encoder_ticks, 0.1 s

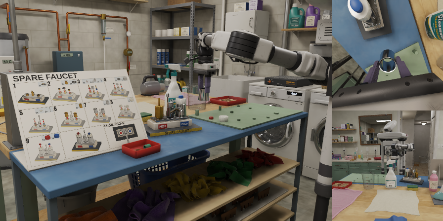R joints -78 104 84 104 75 93 72, 684 202 1022, 0 0 -100, 99 -15 0, 45. Torso joints 650. Base. Camera -339 1082 1208, 82 -54 -21, -55 -84 1
1163,3227,3000,3227,2904,3104,2862,45,650,0,0,2048

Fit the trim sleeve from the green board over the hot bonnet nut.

1140,3236,2988,3159,2900,3132,2947,42,650,0,0,2048
